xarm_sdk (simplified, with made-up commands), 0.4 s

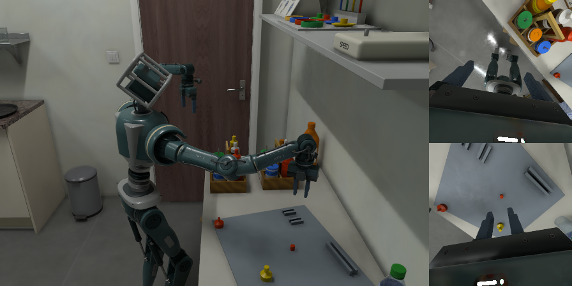R 396 -684 267, -2 0 -100, 53 -85 0, 31. L 334 114 407, 0 0 -100, 0 -100 0, 110. Base. Camera -475 -1460 982, 48 78 -41, 85 -53 -1
right.set_servo_cartesian([395.8, -684.3, 266.7, -179.7, 0.8, 32.2])
right.set_gripper_position(238)
left.set_servo_cartesian([333.5, 113.8, 406.9, -180.0, 0.0, 0.0])
left.set_gripper_position(850)
base.move(0.0, 0.0, 0.0)

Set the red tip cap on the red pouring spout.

right.set_servo_cartesian([396.1, -684.1, 266.5, -179.7, 1.0, 32.2])
left.set_servo_cartesian([333.8, 114.0, 406.7, -180.0, 0.0, 0.0])
base.move(-1.4, -0.3, -2.3)
